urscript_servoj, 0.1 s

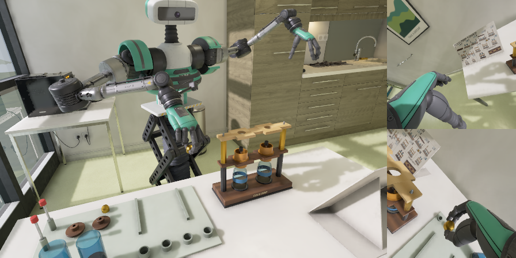R joints 49 71 -50 128 48 -75 57, 453 -242 996, -1 0 -100, 100 -5 -1, 19, tips 15 30 124, 24 65 125, 6 65 125, -10 43 56, -22 42 50. L joints 88 98 -56 103 93 -81 6, 410 489 1205, 0 0 -100, -100 1 0, 96, tips 15 12 123, 21 -106 124, 4 -106 125, -13 -107 122, -28 -104 102. Torso joints 307. Base. Camera 952 -597 1309, -74 55 -38, 62 79 -5
servoj([0.8628, 1.2410, -0.8658, 2.2388, 0.8450, -1.3136, 0.9924]) # right
rq_move(203) # right
set_thumb([0.015, 0.030, 0.124]) # right
set_index([0.024, 0.065, 0.125]) # right
set_middle([0.006, 0.065, 0.125]) # right
set_ring([-0.010, 0.043, 0.056]) # right
set_little([-0.022, 0.042, 0.050]) # right
servoj([1.5348, 1.7035, -0.9777, 1.7984, 1.6308, -1.4104, 0.1107]) # left
rq_move(0) # left
set_thumb([0.015, 0.012, 0.123]) # left
set_index([0.021, -0.106, 0.124]) # left
set_middle([0.004, -0.106, 0.125]) # left
set_ring([-0.013, -0.107, 0.122]) # left
set_little([-0.028, -0.104, 0.102]) # left
set_torso([0.307])
set_base([0.000, 0.000, 0.0000])

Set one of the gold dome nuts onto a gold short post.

servoj([0.9538, 1.0442, -0.8795, 2.1635, 0.8354, -1.4255, 0.9195]) # right
rq_move(242) # right
set_thumb([0.017, 0.046, 0.120]) # right
set_index([0.023, 0.057, 0.123]) # right
set_middle([0.006, 0.056, 0.122]) # right
set_little([-0.021, 0.042, 0.051]) # right
servoj([1.5346, 1.7037, -0.9779, 1.7973, 1.6317, -1.4102, 0.1099]) # left
set_base([0.000, 0.000, -0.0002])
